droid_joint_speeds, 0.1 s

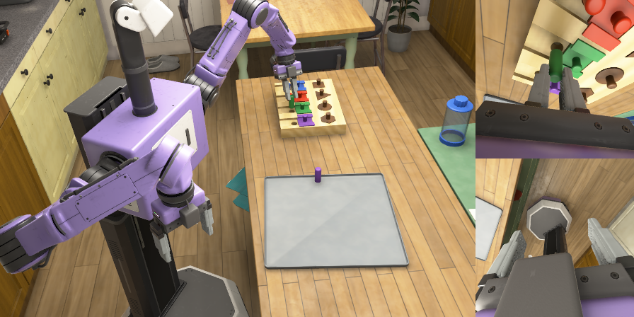R joints 160 70 55 112 0 -145 123, 375 -330 340, 0 0 -100, -41 -91 0, 94. L joints 154 29 -75 103 60 -72 -128, 225 619 105, 24 -24 -94, 70 71 0, 19. Torso joints 709. Base. Camera 824 -863 1082, -39 68 -62, 89 45 -8

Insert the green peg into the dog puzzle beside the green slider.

[0.00, 0.00, 0.00, 0.00, 0.00, 0.00, 0.00, 0.00, -0.03, 0.07, 0.04, 0.00, 0.00, 0.08, -0.06, 1.00, 0.000, 0.000, 0.000, 0.00]
